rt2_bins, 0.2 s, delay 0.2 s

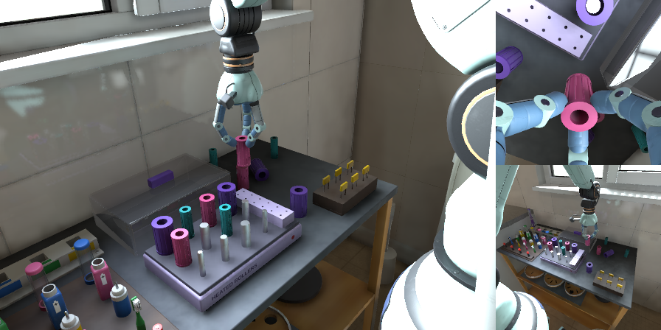R 480 -70 935, 1 -1 -100, 100 4 1, 23, tips 0 -19 145, 18 10 145, -17 9 145. Base. Camera -95 445 1272, 66 -60 -46, -69 -72 -5

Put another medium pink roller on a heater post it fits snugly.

0 104 151 127 128 128 128 240 128 128 128 128 128 128 128 128 128 128 128 128
